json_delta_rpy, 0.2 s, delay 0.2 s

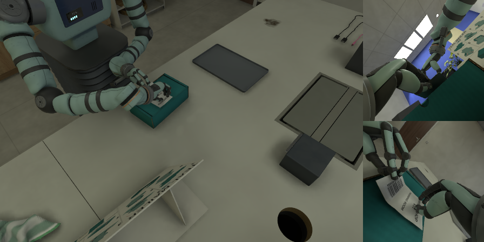R 519 -18 831, 1 34 -94, 2 94 34, 13, tips 14 30 102, 18 55 105, 3 55 105. L 434 -23 841, 90 -7 -42, -42 3 -91, 0, tips 14 -31 105, 18 -41 105, 3 -44 103. Base. Camera 978 -438 1470, -40 46 -79, 78 63 -3

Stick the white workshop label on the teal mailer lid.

{"right": {"grip": 0.34, "thumb": {"thumb_x": -0.9, "thumb_y": -3.9, "thumb_z": 0.4}}, "left": {"grip": 0.24, "thumb": {"thumb_x": -1.0, "thumb_y": 4.4, "thumb_z": -0.6}, "index": {"index_x": -0.1, "index_y": -5.7, "index_z": -0.2}, "middle": {"middle_x": 0.2, "middle_y": -3.0, "middle_z": 1.0}}}
